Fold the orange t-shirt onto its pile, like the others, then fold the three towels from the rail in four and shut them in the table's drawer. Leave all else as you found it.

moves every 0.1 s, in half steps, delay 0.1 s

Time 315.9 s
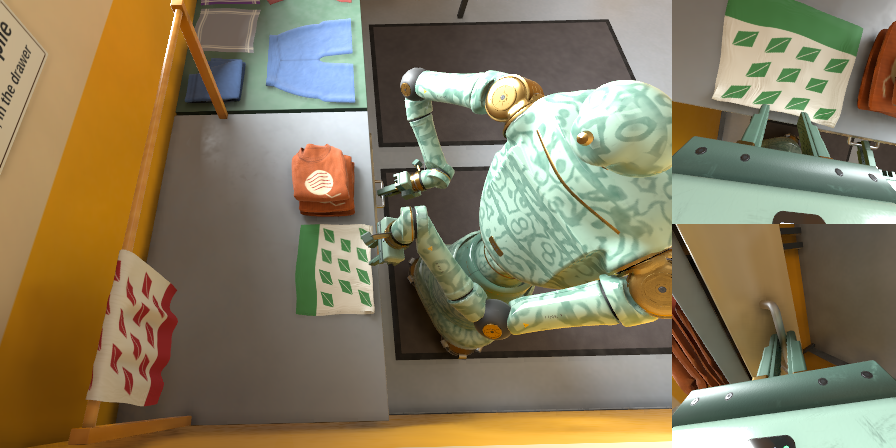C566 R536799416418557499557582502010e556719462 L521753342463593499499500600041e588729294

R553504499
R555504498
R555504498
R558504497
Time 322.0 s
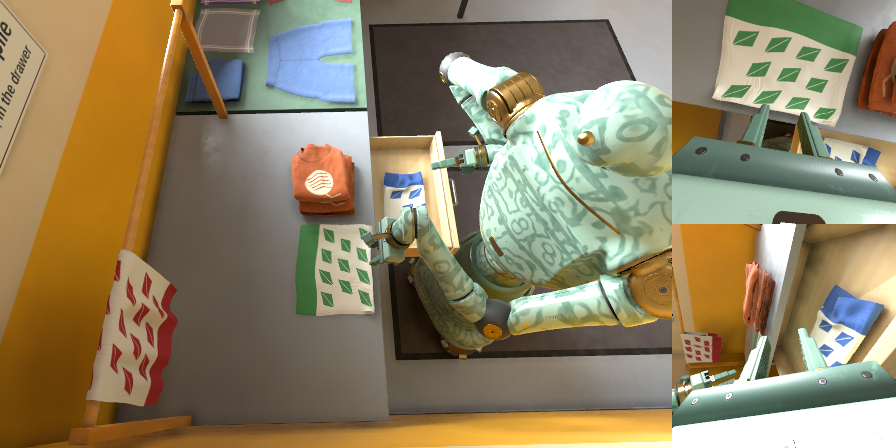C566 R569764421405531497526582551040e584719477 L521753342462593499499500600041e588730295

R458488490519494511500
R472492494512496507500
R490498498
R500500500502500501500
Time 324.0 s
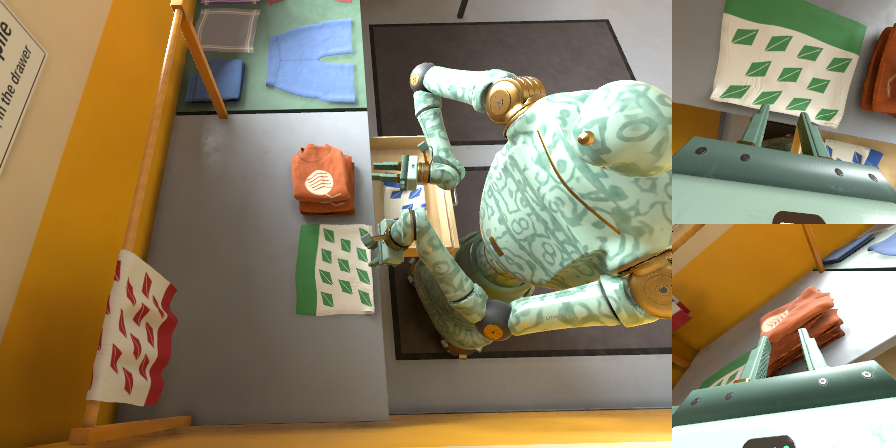C566 R520749407402517515519527595040e560718466 L521755342462593499499500600041e589730294

R440484472520498478500 L498508499
R448490475516496474500 L500508500
R456492476512496473500 L500508500
R459490473508494473500 L500506500
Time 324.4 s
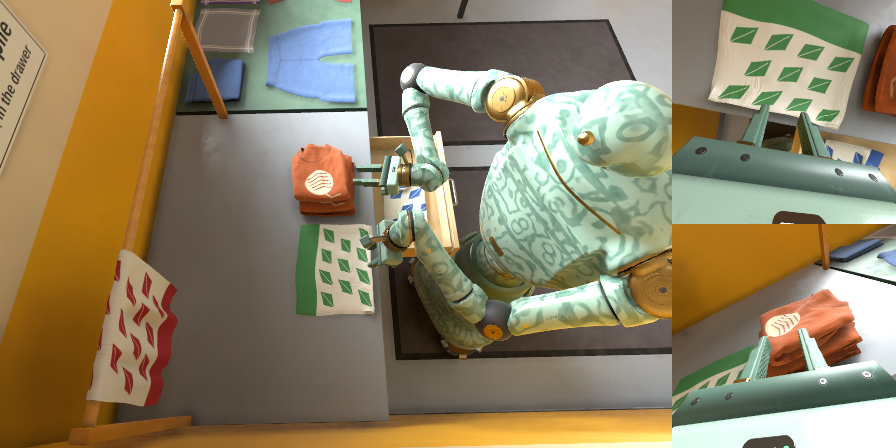C566 R507746401408534516520509597040e553715462 L521757342463593499499500600041e589730294

R463496475499494471500e470464493 L500506500
R467502481493496471500 L500508500
R471502481489498471500 L500508500
R475498478486498472500 L501508498
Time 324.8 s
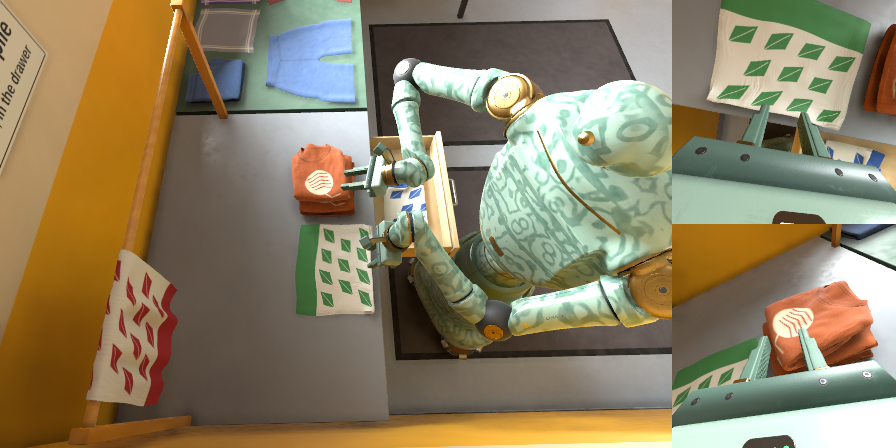C566 R501745396415552512520509598040e548708461 L520758342463593500499500600041e589730294

R476496474483498473500 L499508497
R478496471483498475500 L498508499
R476500470485500474500 L498508499
R473504466488502473500 L500506500
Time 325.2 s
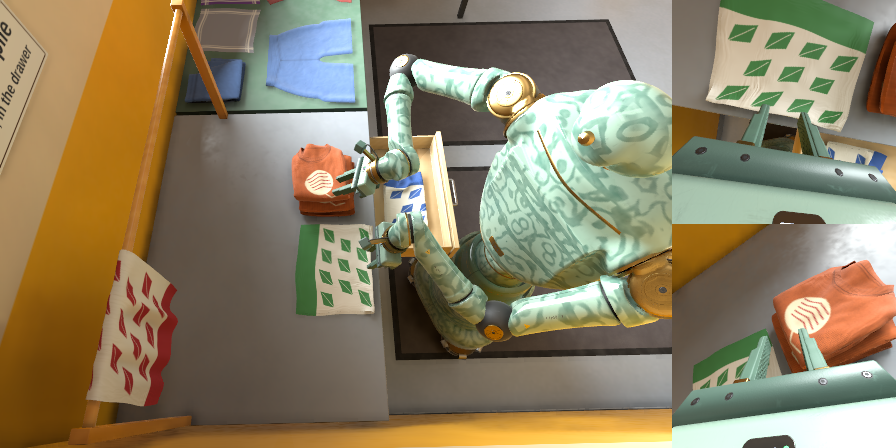C566 R495745391427568505522516596040e544705459 L520759342463593499499500600041e589731294

R475504463488502473500 L500506500501498498500
R478500460486502472500 L500508500
R480502452492496474500 L500506500
R477508444501488478500 L500506500
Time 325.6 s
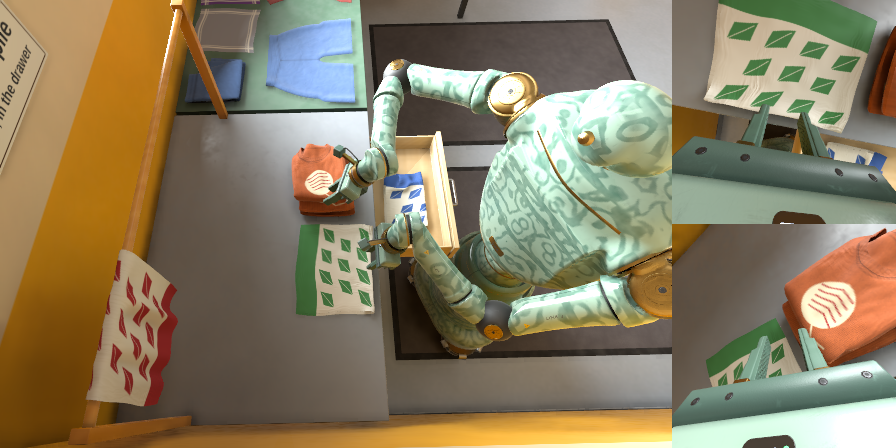C566 R490745382443582499526519595040e539705452 L520760342464593499498500600041e589731294

R476512439508480482500 L498506499
R478512436510478482500 L500508500
R479514434510478482500 L500506500
R480518432510478482500 L500506500
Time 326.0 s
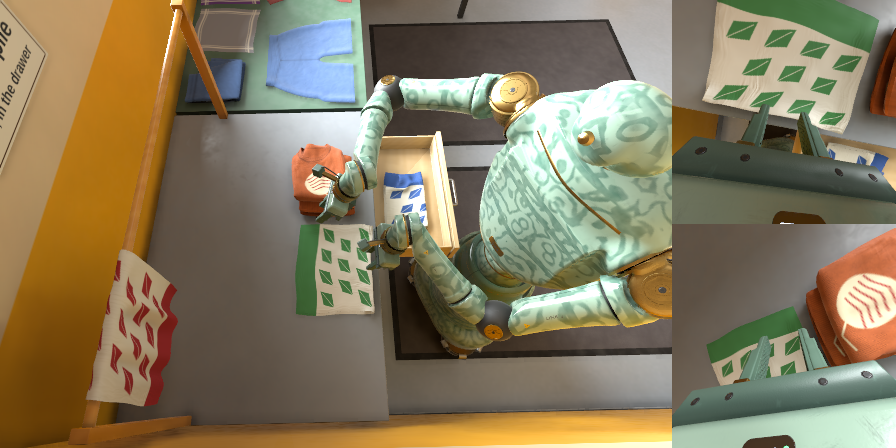C566 R484748368455590497513510599040e532706437 L520761342464593499498500600041e590731294

R480518430510478482500
R482518427510478482500 L501504498
R482518422510478482500 L501504498
R483518420510480482500 L500506500
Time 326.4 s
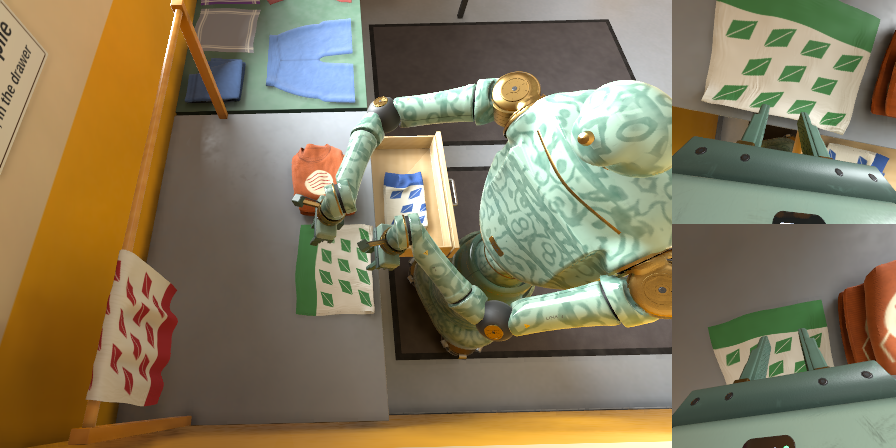C566 R480752352469595498498501600040e528706418 L520762342464593499498500600041e590731294

R489512445507486490500
R498506480503494497500 L500502500
hold
hold
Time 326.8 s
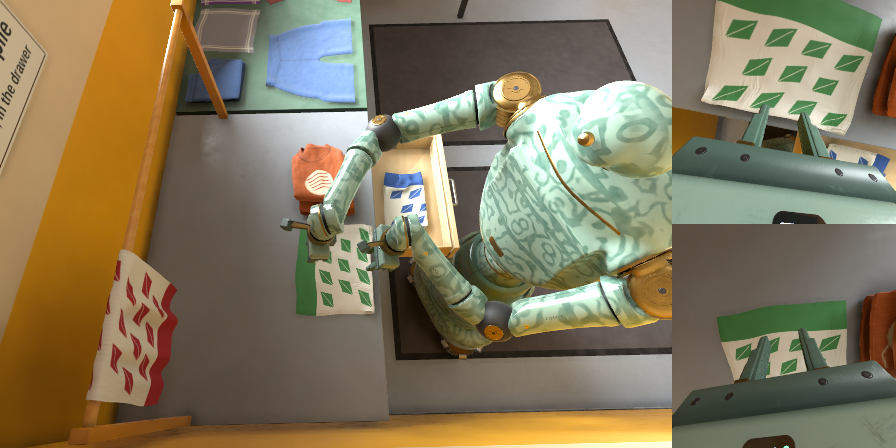C566 R478753345475597500491498600040e527705408 L520762342464593499498500600041e590731294

hold
hold
R498510499 L500506500
R496520498500502500500 L497512501499500497500
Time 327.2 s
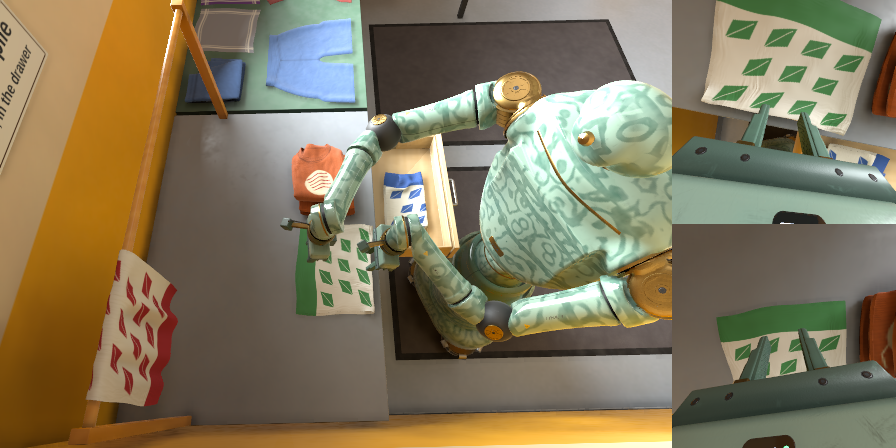C566 R478754345474597500492498600040e527706408 L520762342464593499498500600041e590731294

R495526496 L496516500
R493530495498504499503 L493518501
R493534495 L493520501501502498500
R492536494498504499500 L494520499501502498503
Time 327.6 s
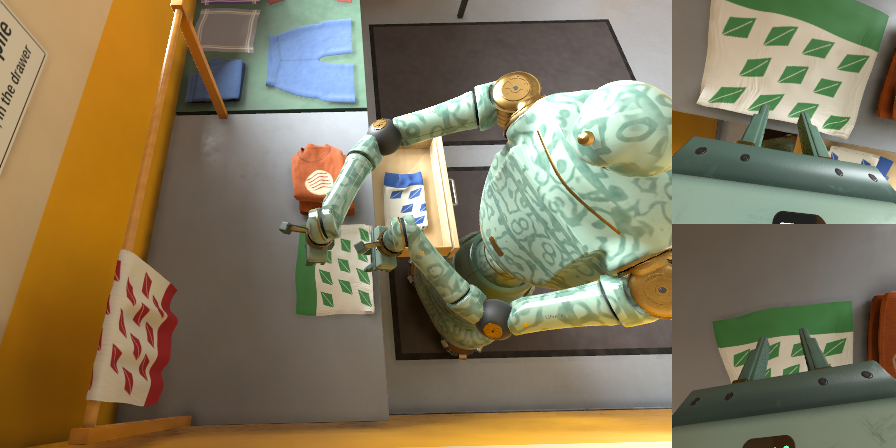C566 R477760344475597500494499600043e528708406 L518766342466594499498500600041e589731295

R492538494 L494522499
R492538494499504502500 L494524499499500497500
R492538494499504502500 L495522502
R492536494498502499500 L493520501499500497500
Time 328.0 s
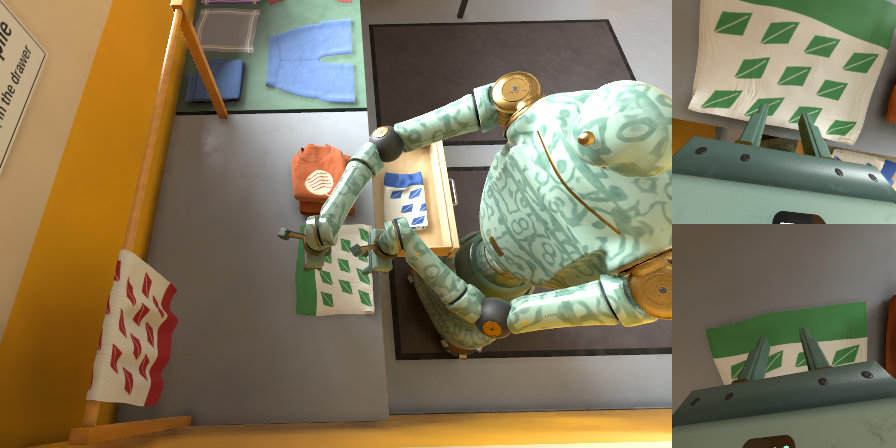C566 R474768343475597500497499600043e530711402 L517770342467595499499500600044e589730296

R493534495498502499500 L494520499
R493530495498504499500 L494518499501502498500
R495526496 L496516500
R495520496499502502500 L497514501
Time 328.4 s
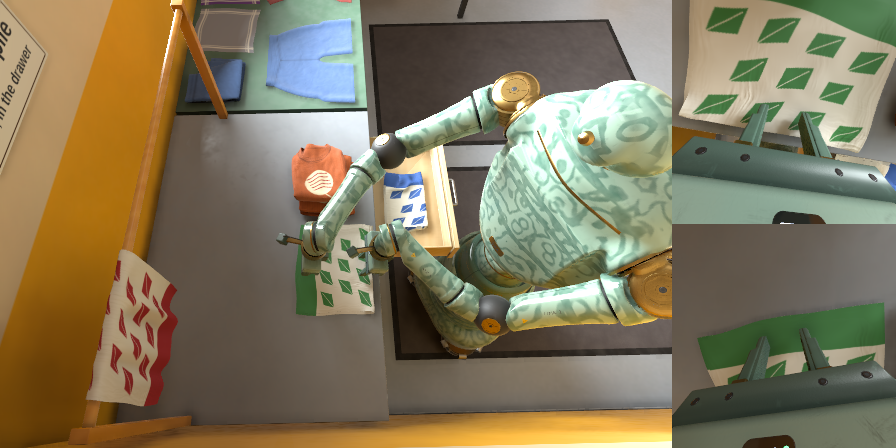C566 R473774342476597499499500600043e531712398 L515774342469595500499500600044e588730297

R498514499
R500506500
hold
L500502500
hold
R500504500 L500504500
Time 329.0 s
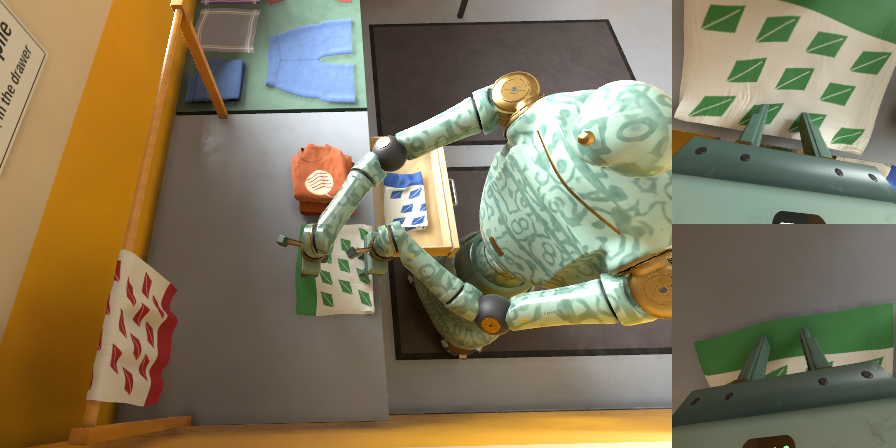C566 R473776342475597499499500600043e531713397 L515775342469595500499500600044e588730297

R498506499 L500506500
R498508499 L498508499
R498508499 L497510501
R500508500 L497508501
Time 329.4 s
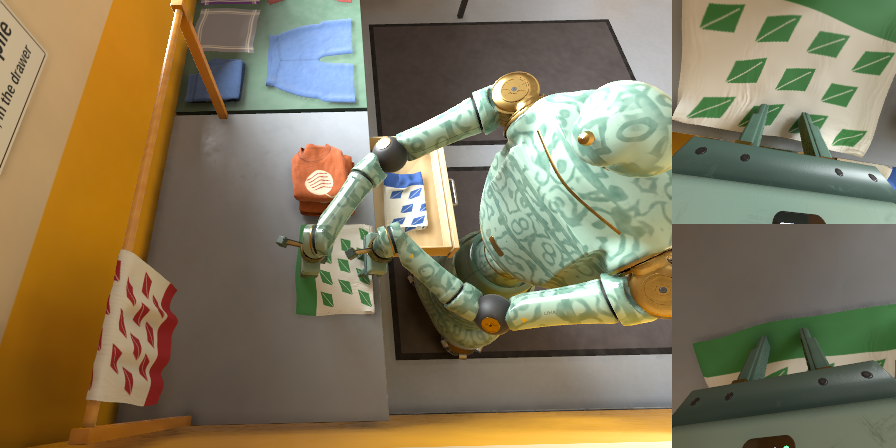C566 R472777341475597499499500600043e532713396 L514776342469595500499500600044e588730298

R499510502 L499508502
L498510499
hold
hold
hold
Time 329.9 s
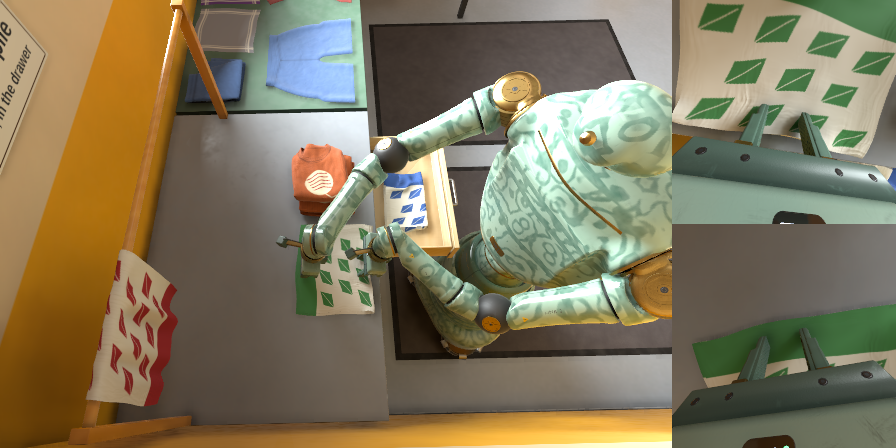C566 R472777341475597499499500600043e532713396 L514776342469595500500500600043e588729298

R500510500501500498503
hold
hold
hold
hold
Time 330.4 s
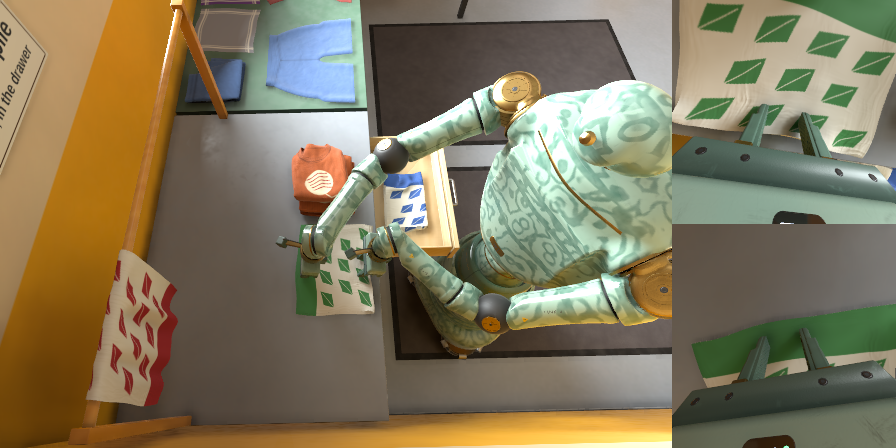C566 R472777341476597500499500600044e532713396 L514776342469595500500500600043e588730298

hold
hold
R499510502500500500492 L498510499498500499494
hold
hold
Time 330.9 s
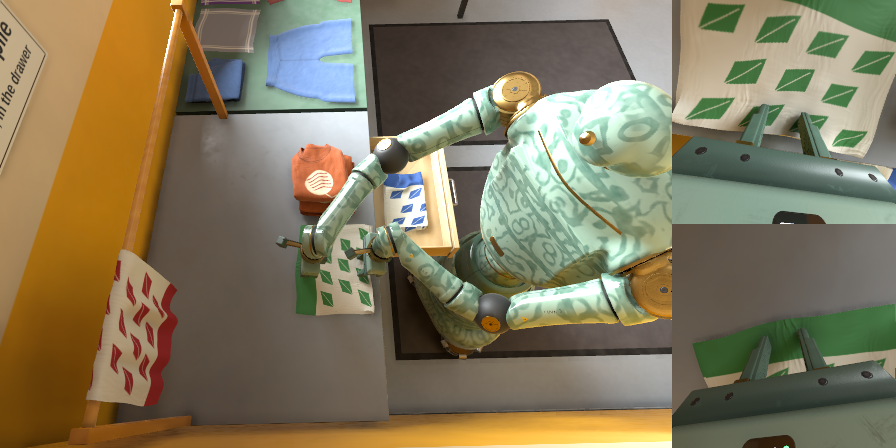C566 R472777342475597500499500600037e532713396 L514776342469595500500500600038e588729298

hold
R499510502498500499494 L501508498500498500494
L501510498
R500510500 L499510497498500499500
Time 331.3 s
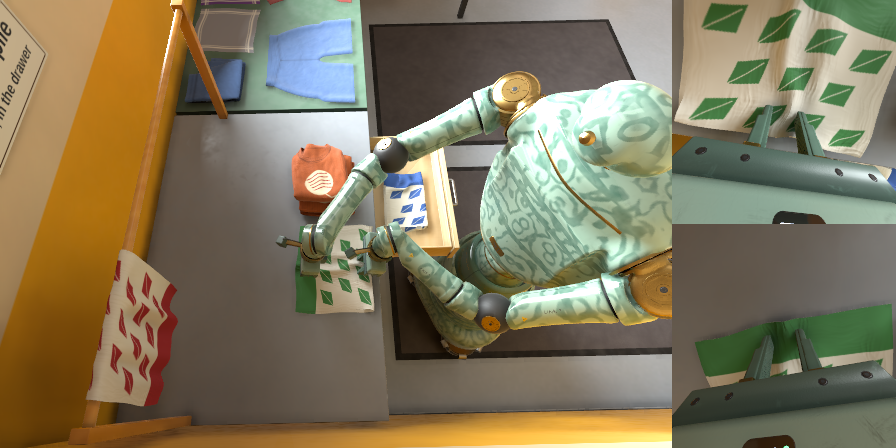C566 R472777342475597499499501600031e532713396 L514776342469595500499500600032e588730298

hold
R500510500500500500494 L499510497498500499493
hold
hold
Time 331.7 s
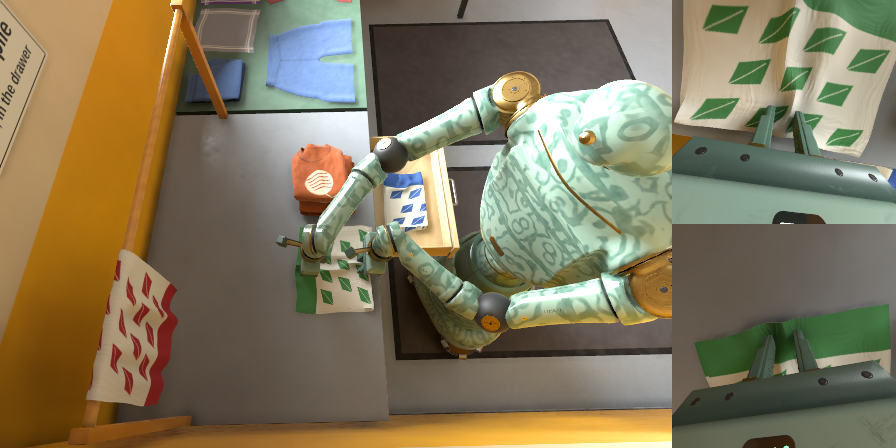C566 R472777342475597499499500600026e532713396 L514776342469595499500500600026e588729298

hold
R498510499500500500493 L499512497501500498494
hold
L500510496498500499500
hold
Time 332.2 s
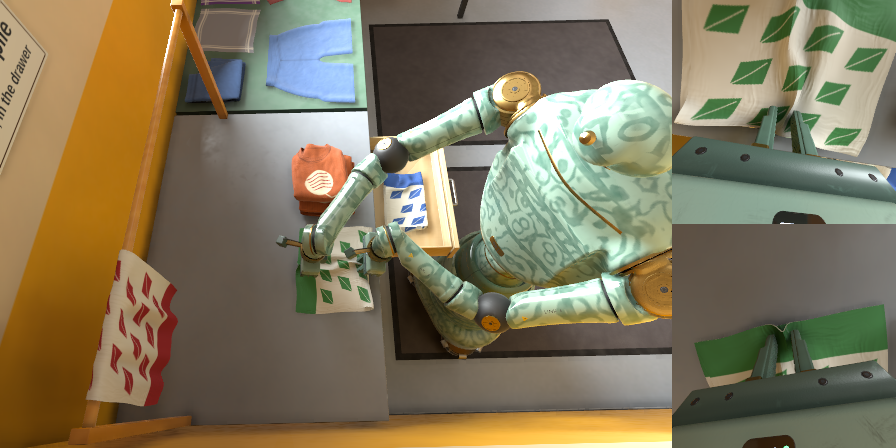C566 R472777342475597500499500600020e532713396 L514776342469595500500500600020e588729298

R501510498498500499493 L500512496498498499493
hold
hold
L500510496
R500510500501500498494 L500510496498500499494
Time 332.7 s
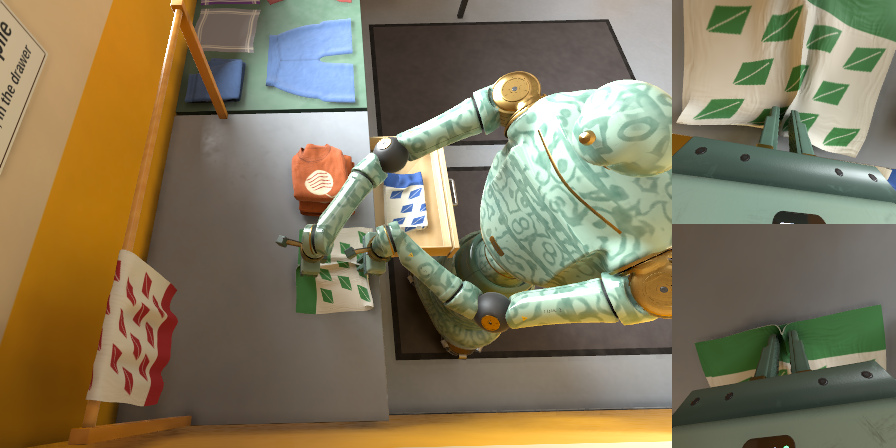C566 R472777342475597499499501600014e532713396 L514776342469595499499500600014e588729298

hold
R500512500500500500500
L499512497
R500510500 L499512497500500500495
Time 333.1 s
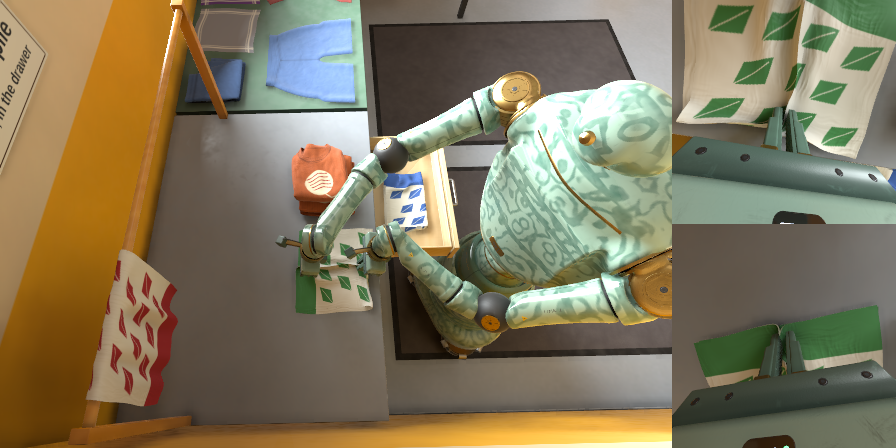C566 R472777342475597499499500600008e532713396 L514776342469595499499501600007e588729298

R500510500500500500495
hold
L502510496
hold
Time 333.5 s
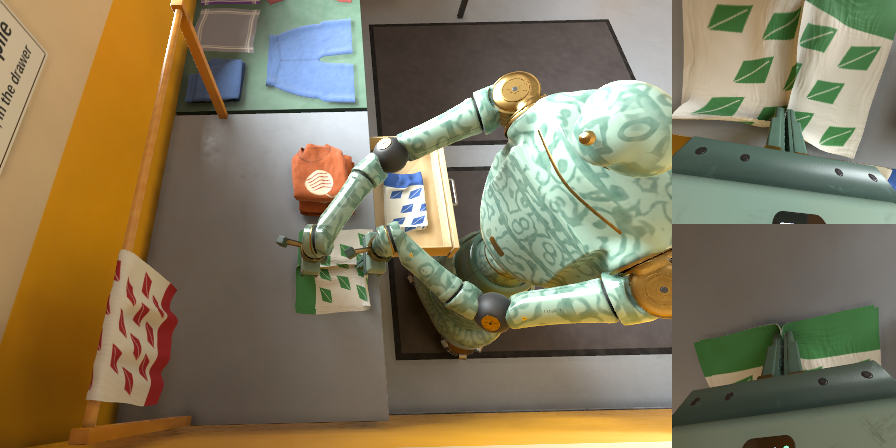C566 R472777342475597499499500600003e532713396 L514776342468595500500500600002e588729298

L500512496
hold
R498512499
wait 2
R500510500500500500510 L502510496499500497510
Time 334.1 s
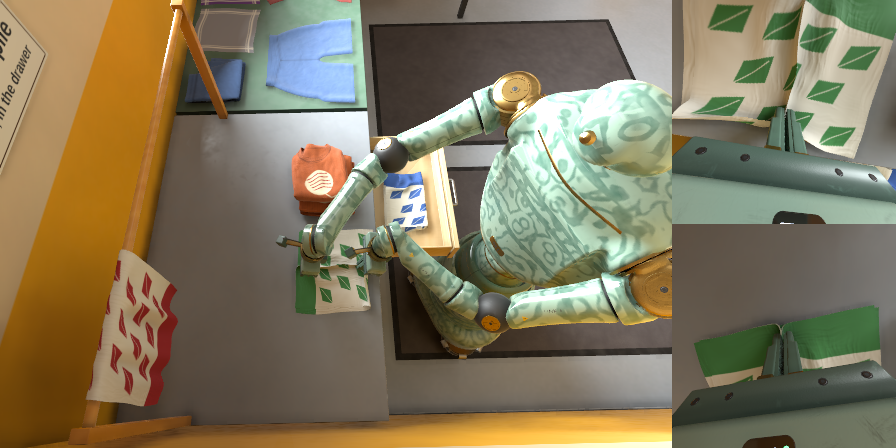C566 R472777342475597499499500600003e532713396 L514776342468595500500500600002e588729298

R500508500500500500515 L502508496499500497516
R500506500 L501506498
R502504501501500498511 L503504499500500500510
R502502501 L503502499
